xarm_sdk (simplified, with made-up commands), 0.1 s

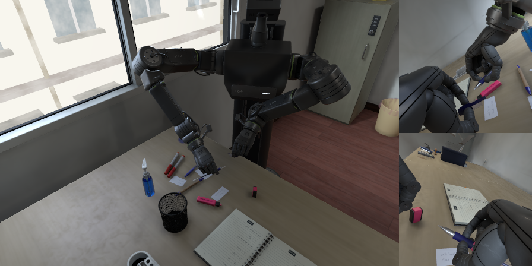R 492 -84 81, -1 46 -89, 86 46 23, 1, tips 15 28 90, 16 46 92, 5 37 55, -8 35 49, -18 34 44. L 419 -30 105, 36 -23 -90, -89 19 -41, 1, tips 16 -28 90, 16 -46 92, 6 -38 54, -9 -36 48, -18 -34 44. Camera 1175 62 774, -77 -23 -59, -26 96 -4
right.set_servo_cartesian([491.6, -84.1, 81.4, 165.6, -23.7, 124.4])
right.set_gripper_position(10)
right.move_thumb(14.8, 28.1, 90.0)
right.move_index(15.6, 46.2, 91.5)
right.move_middle(5.0, 37.1, 54.6)
right.move_ring(-8.0, 34.9, 48.5)
right.move_little(-17.9, 33.8, 44.2)
left.set_servo_cartesian([419.5, -30.4, 105.0, -155.8, -7.9, -105.6])
left.set_gripper_position(11)
left.move_thumb(15.5, -28.2, 90.3)
left.move_index(15.5, -46.1, 91.9)
left.move_middle(5.6, -37.6, 53.9)
left.move_ring(-8.9, -35.7, 48.2)
left.move_little(-18.1, -34.4, 43.6)

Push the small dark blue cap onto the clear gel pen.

right.set_servo_cartesian([490.9, -83.7, 115.7, 165.5, -23.8, 124.4])
right.set_gripper_position(5)
right.move_thumb(15.4, 31.4, 88.6)
right.move_index(16.8, 42.8, 89.5)
right.move_ring(-8.1, 35.0, 48.3)
right.move_little(-17.6, 33.9, 44.1)
left.set_servo_cartesian([418.6, -30.0, 139.4, -155.7, -7.9, -105.6])
left.set_gripper_position(1)
left.move_thumb(16.0, -32.3, 88.3)
left.move_index(16.8, -41.9, 89.1)
left.move_middle(5.6, -37.7, 54.1)
left.move_ring(-8.9, -35.8, 48.4)
left.move_little(-17.7, -34.3, 43.7)
